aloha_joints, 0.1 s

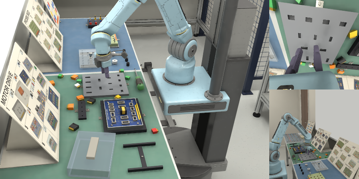R joints -36 25 -25 120 0 52 -30, 441 105 60, -11 -5 -99, -32 95 -1, 33. Torso joints 420. Base. Camera 562 1447 852, -16 -82 -54, -99 16 4
[-0.628, 0.440, -0.442, 2.099, -0.006, 0.906, -0.530, 0.46, 0.420, 0.000, 0.000, 0.000]

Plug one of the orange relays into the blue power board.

[-0.638, 0.454, -0.528, 2.096, 0.185, 0.702, -0.343, 0.46, 0.420, 0.000, 0.000, 0.000]
